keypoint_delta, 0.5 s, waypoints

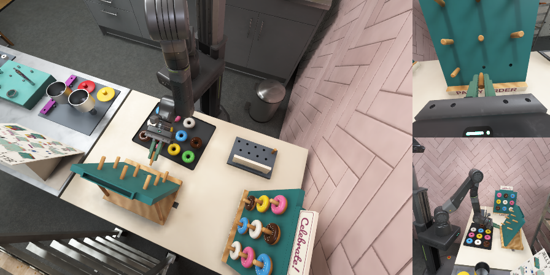R -224 771 263, -32 37 -87, -94 1 35, 12. Base. Camera 888, -1 91 41, 100 1 0

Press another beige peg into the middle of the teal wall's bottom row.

R490509486482493503504492495 B500500500
